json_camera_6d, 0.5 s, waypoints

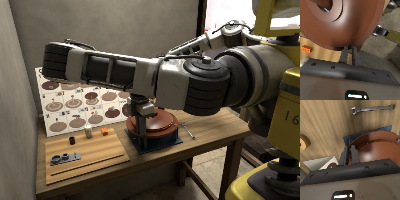R 49 33 993, 1 91 42, 39 39 -83, 10. L -33 112 824, 1 91 42, 55 35 -76, 13. Base. Camera 542, -1 -91 -42
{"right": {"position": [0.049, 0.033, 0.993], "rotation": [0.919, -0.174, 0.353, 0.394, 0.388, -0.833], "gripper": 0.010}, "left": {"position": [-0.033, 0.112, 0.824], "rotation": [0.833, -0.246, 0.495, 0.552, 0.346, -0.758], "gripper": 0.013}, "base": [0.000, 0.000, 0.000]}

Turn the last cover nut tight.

{"right": {"position": [0.049, 0.033, 0.993], "rotation": [0.926, -0.166, 0.339, 0.377, 0.390, -0.840], "gripper": 0.006}, "left": {"position": [-0.030, 0.114, 0.823], "rotation": [0.563, -0.355, 0.746, 0.826, 0.230, -0.514], "gripper": 0.006}, "base": [0.000, 0.000, 0.000]}
